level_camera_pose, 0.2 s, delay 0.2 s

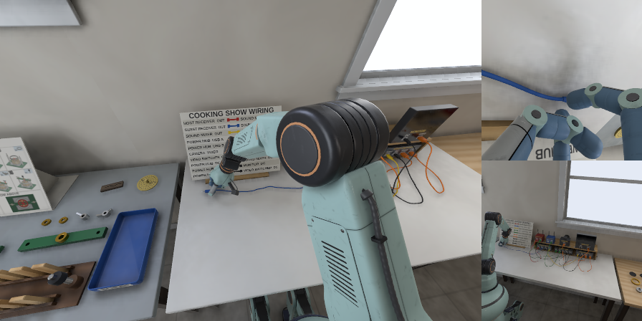R -113 585 402, -40 92 -2, -91 -40 -9, 22, tips 0 28 99, 12 7 132, -13 7 132. Base. Head -8 45. Camera 596, 0 71 71, 100 0 0
R472646351460592498409460491022t500500500i500500500m500500500 B500500500 E500500

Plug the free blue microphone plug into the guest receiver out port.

R472649351460592498409460491022t500500501m499501501
